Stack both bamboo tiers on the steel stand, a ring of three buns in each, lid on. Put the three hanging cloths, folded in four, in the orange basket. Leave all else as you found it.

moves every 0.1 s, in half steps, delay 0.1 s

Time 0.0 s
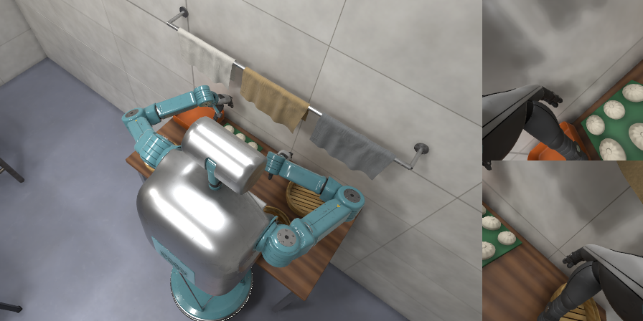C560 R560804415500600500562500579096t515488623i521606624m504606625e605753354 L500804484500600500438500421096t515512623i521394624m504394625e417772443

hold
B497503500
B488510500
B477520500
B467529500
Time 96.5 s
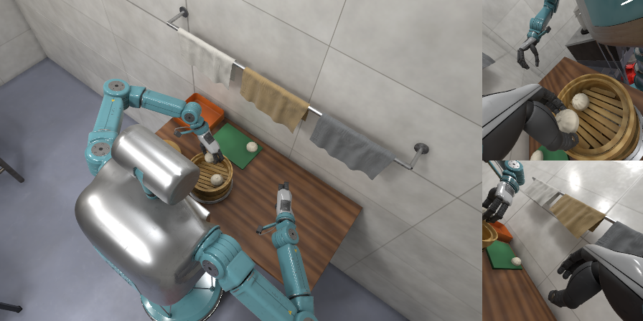C560 R558792379508581558511441580036t515522624i521572626m504572626e559758260 L487805423500600500426500567044t515484624i521425625m504425625e402744454

L465502450500530500500
L465508450498526500500
L469526454498522500500
L476544461500516500500
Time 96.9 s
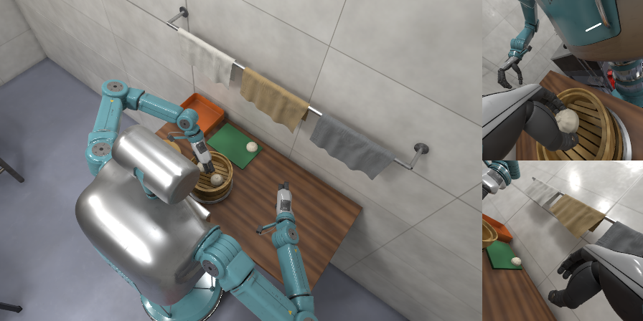C560 R558792379508581558511441580036t515522624i521572626m504572626e559758260 L480807413501600500441501580044t515484624i521425625m504425625e401747454

L487552479500510502500
L496552492
L500544500
L500534500e504510498
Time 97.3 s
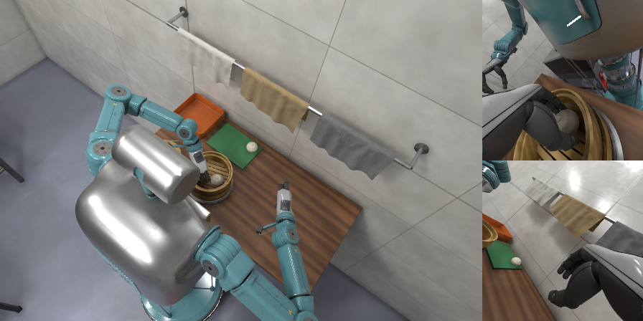C560 R558792379508581558511442580036t515522624i521572626m504572626e559758260 L478818410500600500444500583044t515484624i521425625m504425625e402752453

L500520500
hold
hold
hold
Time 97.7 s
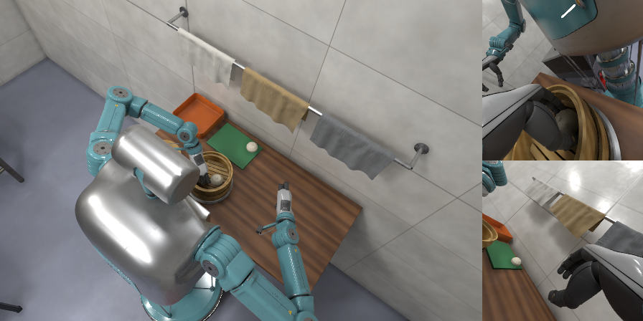C560 R558792379508581558511441580036t515522624i521572626m504572626e559758260 L478821410500600500444500583044t515484624i521425625m504425625e402752453

L500500502
L500504502
L500506500
L500506500
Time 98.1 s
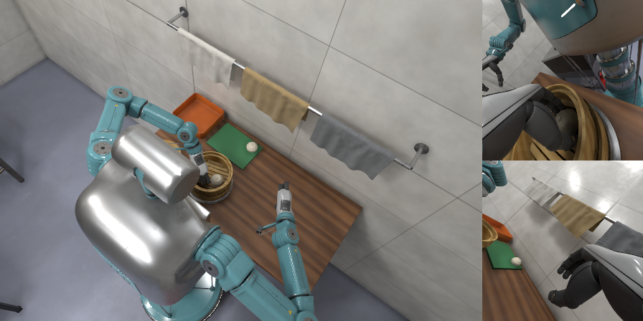C560 R558792379508581558511441580036t515522624i521572626m504572626e559758260 L478821410500600500444500583044t515484624i521425625m504425625e402753452

L500504500
L500504500
hold
hold
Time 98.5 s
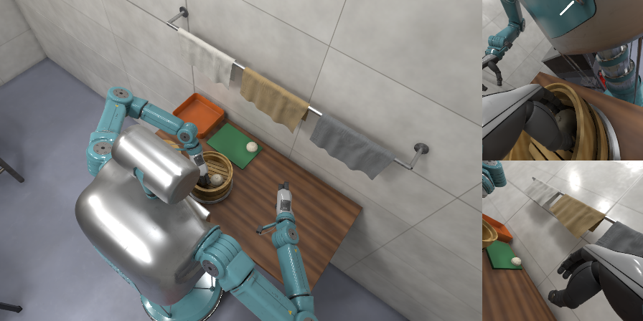C560 R558792379508581558511441580036t515522624i521572626m504572626e559758260 L478822410500600500444500583044t515484624i521425625m504425625e402753452

hold
Lt500498500i500502500m500501500
Lt500501500i500501500m500501500
Li500499500m500499500
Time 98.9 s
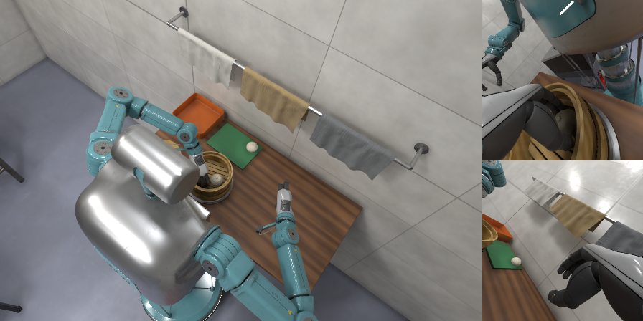C560 R558792379508581558511441580036t515522624i521572626m504572626e559758260 L478822410500600500444500583045t515485624i521425625m504425625e402753452

Lt500502500i500498500m500498500
Lt500502500i500497500m500497500
Lm500497500
hold
